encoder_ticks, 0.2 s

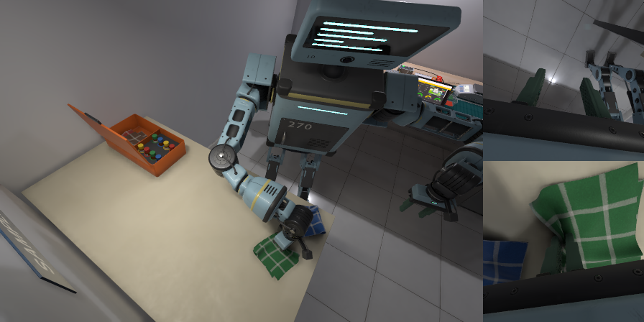R joints 89 15 -86 81 68 -86 18, 503 -43 15, 0 -2 -100, 74 -67 1, 8. L joints 79 84 -61 129 -93 93 34, 336 389 151, -6 2 -100, -18 -98 0, 54. Torso joints 448. Base. Camera 851 -185 831, -66 -8 -74, -19 98 6
3063,2214,1072,2967,2826,1068,2256,8,2948,3002,1354,3519,993,3103,2437,54,448,0,0,2048

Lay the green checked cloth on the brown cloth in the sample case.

3068,2220,1080,2979,2835,1059,2258,5,2948,3002,1355,3519,993,3103,2438,54,448,0,0,2048
